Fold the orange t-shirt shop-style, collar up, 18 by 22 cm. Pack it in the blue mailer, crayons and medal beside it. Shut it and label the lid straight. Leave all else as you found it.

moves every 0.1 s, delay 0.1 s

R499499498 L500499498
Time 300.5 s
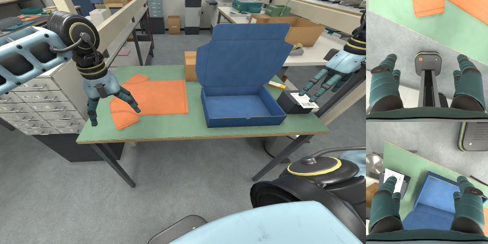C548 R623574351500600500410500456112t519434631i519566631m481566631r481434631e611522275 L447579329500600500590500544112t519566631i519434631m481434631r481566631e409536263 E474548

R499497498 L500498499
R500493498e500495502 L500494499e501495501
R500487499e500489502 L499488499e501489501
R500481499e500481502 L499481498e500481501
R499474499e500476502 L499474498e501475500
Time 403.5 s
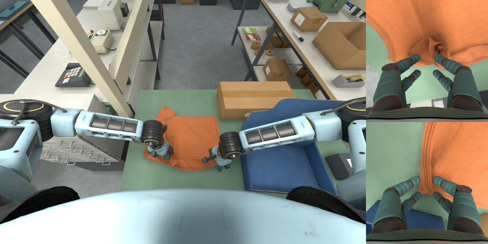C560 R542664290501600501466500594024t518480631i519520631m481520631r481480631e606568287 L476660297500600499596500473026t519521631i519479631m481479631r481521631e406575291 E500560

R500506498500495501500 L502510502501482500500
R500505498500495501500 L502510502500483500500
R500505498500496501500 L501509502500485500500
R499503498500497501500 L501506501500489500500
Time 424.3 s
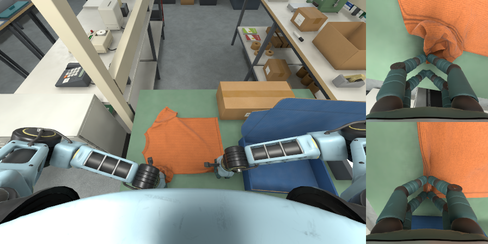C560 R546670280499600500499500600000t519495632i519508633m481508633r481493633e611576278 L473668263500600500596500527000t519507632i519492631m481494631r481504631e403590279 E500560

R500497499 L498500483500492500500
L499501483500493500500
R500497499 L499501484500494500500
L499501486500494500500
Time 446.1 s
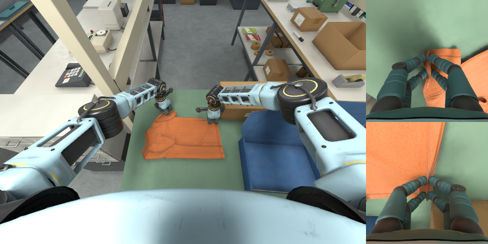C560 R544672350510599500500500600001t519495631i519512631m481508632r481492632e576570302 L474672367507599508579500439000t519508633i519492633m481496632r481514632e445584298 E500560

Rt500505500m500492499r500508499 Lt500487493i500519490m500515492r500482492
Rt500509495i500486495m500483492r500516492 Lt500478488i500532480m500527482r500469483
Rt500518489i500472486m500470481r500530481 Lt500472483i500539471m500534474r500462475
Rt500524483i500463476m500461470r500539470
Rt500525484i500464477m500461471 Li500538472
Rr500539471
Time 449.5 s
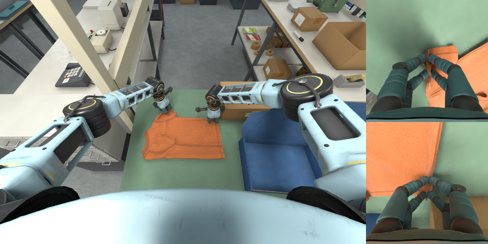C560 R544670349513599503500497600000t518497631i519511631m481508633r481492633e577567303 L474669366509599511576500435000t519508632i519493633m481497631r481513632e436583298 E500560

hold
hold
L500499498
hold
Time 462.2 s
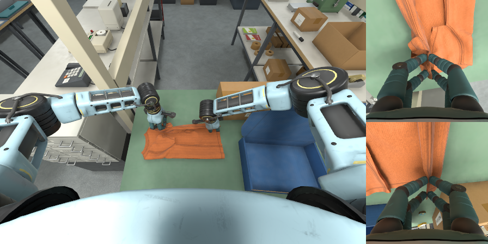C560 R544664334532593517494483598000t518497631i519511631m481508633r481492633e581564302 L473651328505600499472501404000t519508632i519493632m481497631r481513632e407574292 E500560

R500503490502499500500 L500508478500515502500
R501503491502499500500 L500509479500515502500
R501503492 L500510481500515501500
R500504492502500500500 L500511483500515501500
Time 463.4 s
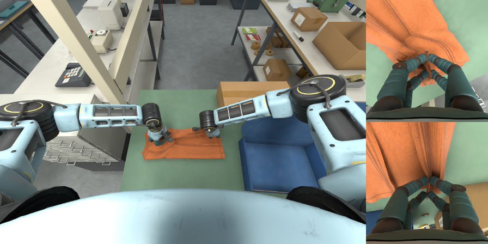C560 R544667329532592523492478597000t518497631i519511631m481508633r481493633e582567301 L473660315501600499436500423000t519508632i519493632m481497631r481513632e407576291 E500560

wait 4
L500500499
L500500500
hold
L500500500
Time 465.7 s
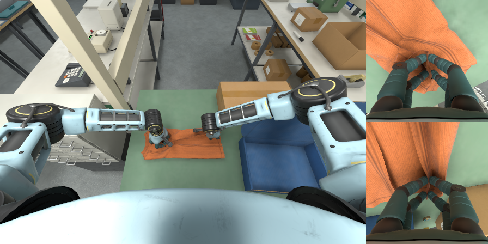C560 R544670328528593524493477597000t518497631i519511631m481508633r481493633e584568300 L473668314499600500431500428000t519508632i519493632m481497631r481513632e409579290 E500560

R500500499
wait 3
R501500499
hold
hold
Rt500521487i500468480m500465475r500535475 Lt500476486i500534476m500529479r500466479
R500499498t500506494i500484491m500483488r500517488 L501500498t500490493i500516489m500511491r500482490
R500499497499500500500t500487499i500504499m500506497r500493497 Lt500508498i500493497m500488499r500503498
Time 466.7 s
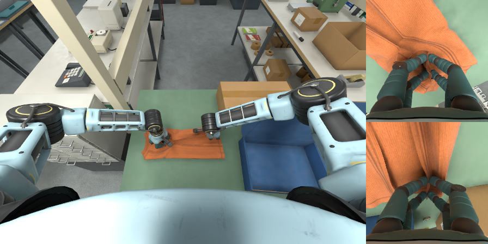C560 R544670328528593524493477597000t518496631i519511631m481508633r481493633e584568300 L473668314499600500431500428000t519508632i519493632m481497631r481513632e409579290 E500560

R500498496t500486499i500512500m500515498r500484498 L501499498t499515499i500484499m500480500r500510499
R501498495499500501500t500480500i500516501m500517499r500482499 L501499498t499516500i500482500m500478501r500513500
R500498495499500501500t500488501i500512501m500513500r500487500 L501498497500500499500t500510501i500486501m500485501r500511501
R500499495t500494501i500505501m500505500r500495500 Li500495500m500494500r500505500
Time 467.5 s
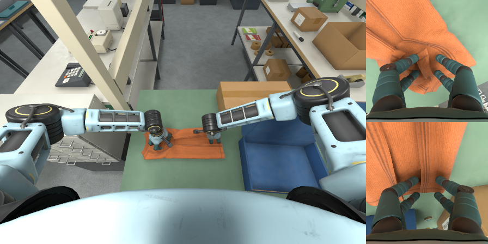C560 R544669326528593522493479597030t518477631i519523631m481523631r481477631e585568300 L473668313500600500431500428031t519524631i519476631m481476631r481524631e408579290 E500560

R500499496499500501500t500498501i500503501r500497501
hold
hold
Rm500502500
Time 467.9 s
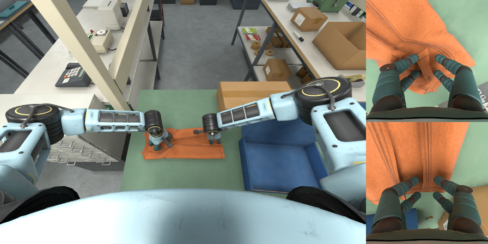C560 R544669325527594521494480598029t518477631i519522631m481522631r481478631e585567300 L473668313500600500431500428030t519523631i519476631m481477631r481523631e408579290 E500560

hold
hold
R500495492499501500500 L504496494500499500500
R500491485497501500500 L507492488500498500500
R500486480496501501500 L509487484500496500500
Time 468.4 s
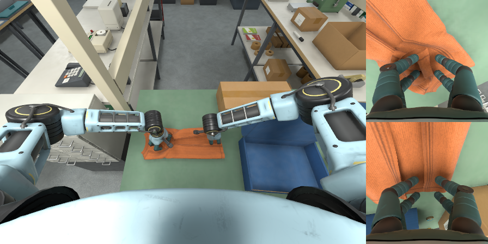C560 R544669324527594520494480598030t518477631i519523631m481523631r481477631e586567300 L474667312500600500431500428030t519523631i519476631m481477631r481523631e408579290 E500560

R499483477496501502500 L508485481500495500500
R499480476496501503500 L505482480499492500500
R499478475496501504500 L502480479499490500500
R499476475496501504500 L500478479500488500500
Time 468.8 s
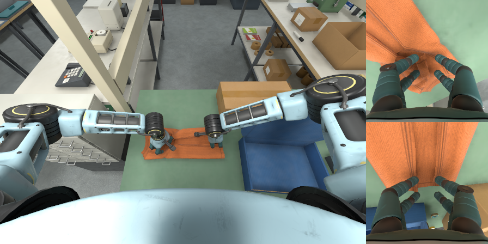C560 R544662316524596516496485599030t518477631i519523631m481523631r481477631e590563299 L476661306500600500437500422030t519523631i519476631m481477631r481523631e407578290 E500560

R499475474495501505500 L498477478500487500500
R499474473495501505500 L498476477500486500500
R499475472495501505500 L498475476500486500500
R500479469496501505500 L498476475500485500500
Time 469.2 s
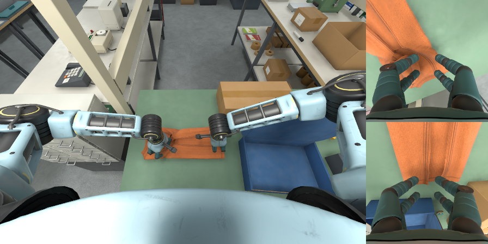C560 R543654308519598511497490599030t518477631i519523631m481523631r481477631e597559296 L476654299501600500449501414030t519523631i519476631m481477631r481523631e403577288 E500560

R501484466496501506500 L497479475499484501500
R503488465496501507500 L497483475499482501500
R504491464496501507500 L496487475499481500500
R504492464496501507500 L496490475500480500500
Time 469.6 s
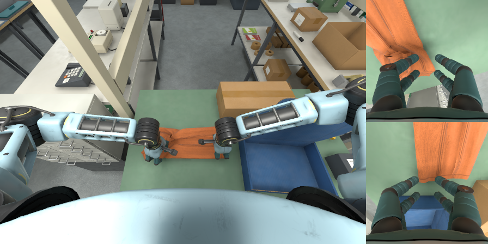C560 R544650297512599507499494600030t518477631i519523631m481523631r481477631e603558292 L475648291500600500466500406030t519523631i519476631m481477631r481523631e401576286 E500560

R504493465496500507500 L496492476500481500500
R503493467496500506500e522507478 L496492477500481500500
R503494469496500506500 L497493478500482500500
R503494471497500505500 L497493479500484500500
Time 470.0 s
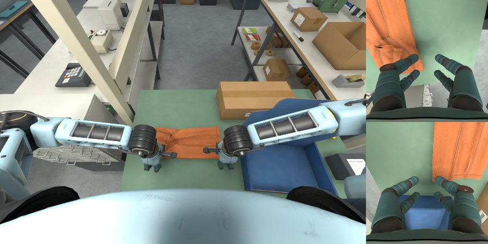C560 R545648288506600503500497600030t518477631i519523631m481523631r481477631e609558287 L474646285501600500484500401030t519523631i519476631m481477631r481523631e399577284 E500560

R503495474497500505500e519506478 L497494482500485500500
R502496481 L498496487
hold
hold
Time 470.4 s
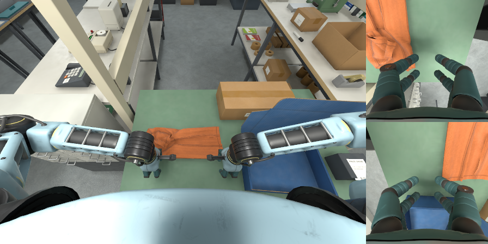C560 R545647280500600500500500600030t518477631i519523631m481523631r481477631e615561280 L473644280501600500500500400030t519523631i519476631m481477631r481523631e397578282 E500560

hold
hold
B500499500
B499492500
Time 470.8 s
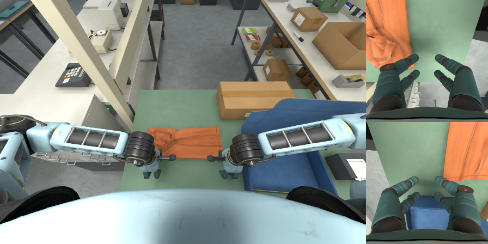C560 R545647280500600500500500600030t518477631i519523631m481523631r481477631e615561279 L473644280500600500500500400030t519523631i519476631m481477631r481523631e397579282 E500560

B498479500
L502499498 B497465500
B496454499
B496448499
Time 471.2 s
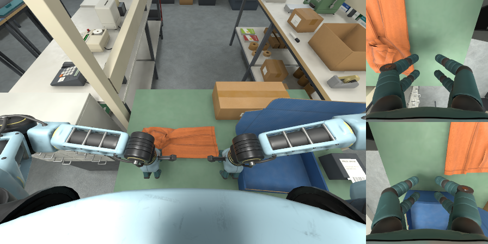C560 R547646280501600500500500600030t518477631i519523631m481523631r481477631e617561279 L474644280501600500500500400030t519523631i519476631m481477631r481523631e400579282 E500560

B496447499
B496451500
B496459500
B497471500
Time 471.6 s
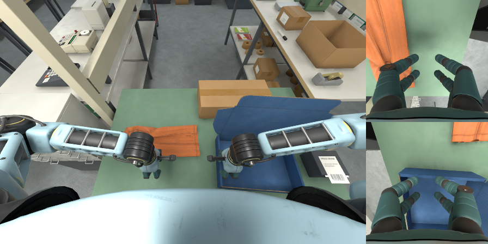C560 R545647280500600500500500600030t518477631i519523631m481523631r481477631e611561280 L472644280500600500500500400030t519523631i519476631m481477631r481523631e393578282 E500560

B499486500
hold
hold
hold
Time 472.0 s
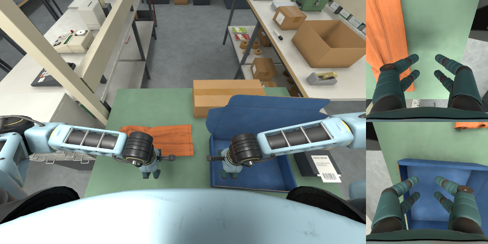C560 R544647280500600500500500600030t518477631i519523631m481523631r481477631e613561280 L472644280500600500500500400030t519523631i519476631m481477631r481523631e396578282 E500560

hold
hold
hold
hold
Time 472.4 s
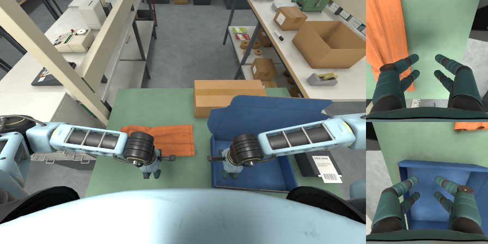C560 R545647280500600500500500600030t518477631i519523631m481523631r481477631e614561280 L473644280500600500500500400030t519523631i519476631m481477631r481523631e397578282 E500560

hold
R495499501501505500500t500498500i500503500m500503500r500497500 L501500506500495500500t500503500i500498500m500497500r500503500
R493499502501509500500t500495500i500505500m500505500r500495500 L504501512499491500500t500505500i500495500m500495500r500505500
R491499504502514501500 L506502518499486501500
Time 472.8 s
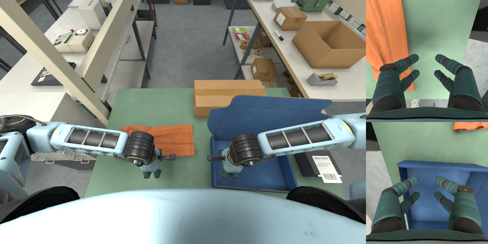C560 R545646280500600500502500600032t518476631i519524631m481524631r481476631e615561280 L473644281500600500502500400032t519524631i519476631m481476631r481524631e398579282 E500560

R489499505502516501500 L507502521498484501500i500497500
R487499505502517501500 L507502523499483501500
R486499505502518501500 L508502524499482500500
R486499505502519501500 L508502525499481500500
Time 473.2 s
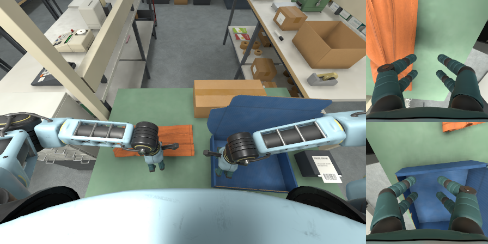C560 R541646282500600502522498598040t518472631i519528631m481528631r481472631e612563283 L476645288499600498522498402040t519528631i519472631m481472631r481528631e401580284 E500560

R486498506502520501500 L508502527499481500500
R485498507502520501500 L508502527498480501500
R485498507503521501500 L509502529498479501500
R484499507503522501500 L509502529498478501500
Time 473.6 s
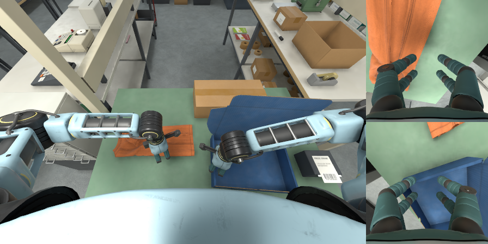C560 R537646284500600504540497592040t518472631i519528631m481528631r481472631e609565285 L478646296499600496540496408040t519528631i519472631m481472631r481528631e403580286 E500560

R484499507503522502500 L510502530499478500500
R483498507503523502500 L512503529499478501500
R483499507503523502500 L514504528499478501500
R482501509503523502500 L517506528498477502500
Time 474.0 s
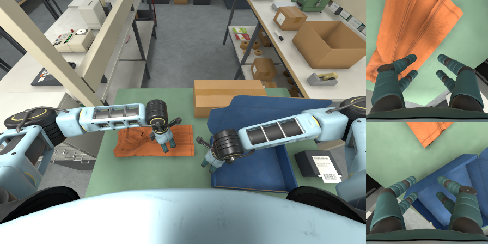C560 R531645287500600507564494577040t518472631i519528631m481528631r481472631e604569288 L482647307500600493563495423040t519528631i519472631m481472631r481528631e410582290 E500560

R482505511503523502500 L520508526498477502500
R482508513503523503500 L522509525498477502500
R482509514503524503500 L523509525498477503500
R482510515503524503500e484511507 L524508525498477503500
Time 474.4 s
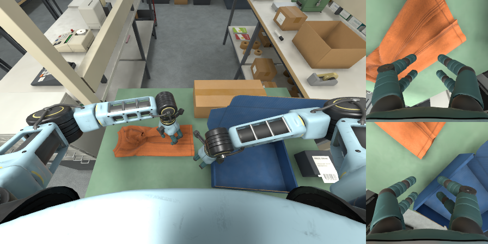C560 R525648291500599510582494558040t518472631i519528631m481528631r481472631e599573291 L489650315499599489581495442040t519528631i519472631m481472631r481528631e419584293 E500560

R481510514503523503500 L524508524498477503500
R482510514503523504500 L523508524499477502500
R482509514503522504500 L522508524499477502500
R482509513503522504500 L522508524499478502500
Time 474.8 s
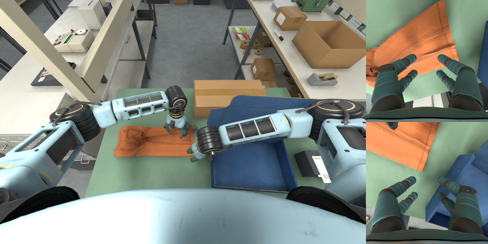C560 R520651295500599513593496538040t518472631i519528631m481528631r481472631e595576292 L495652322499599486592496461040t519528631i519472631m481472631r481528631e427586295 E500560

R482509513502522503500 L522508523499478503500
R483509513502521503500 L521508523499479503500
R484509513502520503500 L520508522499480502500
R486512511502516502500 L518509519499483502500
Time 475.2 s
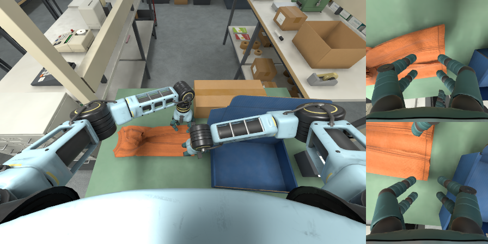C560 R515654300500599515599498514040t518472631i519528631m481528631r481472631e589581293 L502655330499599484599499485040t519528631i519472631m481472631r481528631e439586297 E500560

R489517509502512502500 L516512515499486501500
R492522508502507501500 L512518510500491501500
R495525507 L509522507
R496526506 L507525504
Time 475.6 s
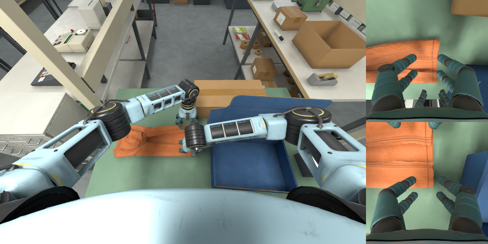C560 R511661304500599517600500501040t518472631i519528631m481528631r481472631e584585293 L507661335500598482600500500040t519528631i519472631m481472631r481528631e452586296 E500560

R497524505 L505524503
R498518503 L503517501
hold
hold
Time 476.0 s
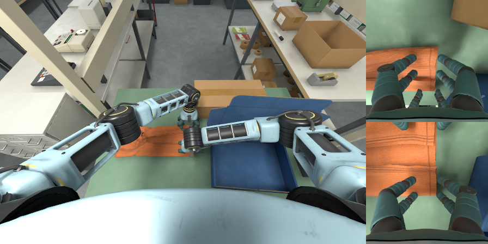C560 R510667305500599517600500501040t518472631i519528631m481528631r481472631e582588292 L509667336500598482600500500040t519528631i519472631m481472631r481528631e458587295 E500560

hold
hold
R499502499 L499502498
R499504499 L500505498
R499507499 L500507498
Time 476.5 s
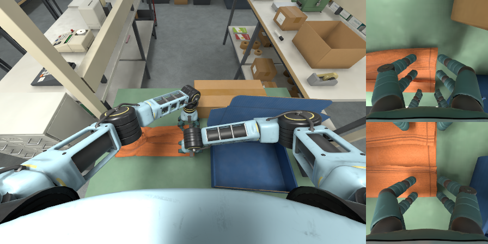C560 R510668305500598517600500501040t518472631i519528631m481528631r481472631e582588292 L509668336500598483600500500040t519528631i519472631m481472631r481528631e459587294 E500560

R500508499 L500507498500499500500
R500508499500501500500 L500507497
R500508499 L501507497
R500507499 L500507497
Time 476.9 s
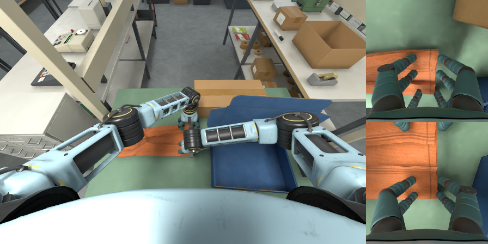C560 R510670305500598517600500500040t518472631i519528631m481528631r481472631e582589292 L509670336500598482600500501040t519528631i519472631m481472631r481528631e460587293 E500560

R500507499 L500507497
R500505499
R499503499 L500503498
hold
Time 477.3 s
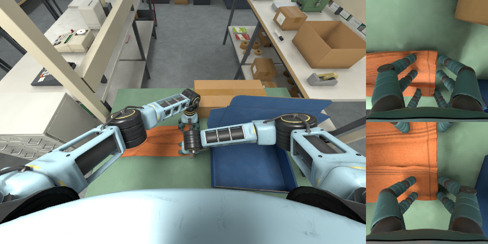C560 R510672305500599517600500500040t518472631i519528631m481528631r481472631e581590291 L509672336500598483600500501039t519528631i519472631m481472631r481528631e463588293 E500560

Rr500499501
hold
Li500500501
Rt500505500i500495500m500495500r500504501 L499501498500500499500t500495500i500504501m500505500r500496500
R499501499 L498501498
